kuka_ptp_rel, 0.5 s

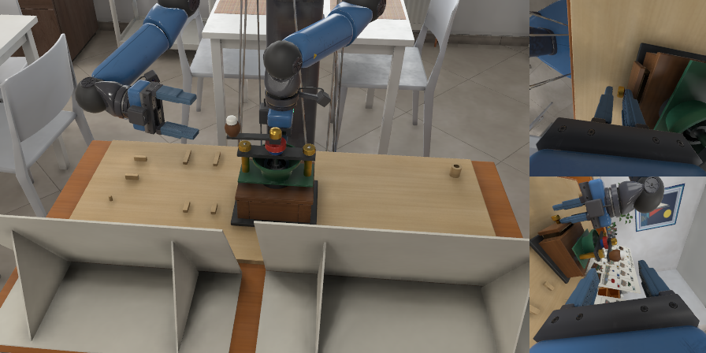R joints 26 11 66 86 -101 -14, 500 -181 209, 26 97 -2, 0 2 100, 71. L joints -32 8 85 1 -94 -59, 422 -3 79, -1 -1 -100, 100 -2 -1, 20. Torso joints 830. Base. Camera 1393 53 787, -78 -7 -63, -9 100 0

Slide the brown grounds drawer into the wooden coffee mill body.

R: PTP_REL {A1 -0.03, A2 0.08, A3 -0.15, A4 -0.01, A5 0.03, A6 -0.04}
L: PTP_REL {A1 0.66, A2 1.38, A3 -1.77, A4 0.01, A5 0.36, A6 -0.66}
L: GRIP(20.2)
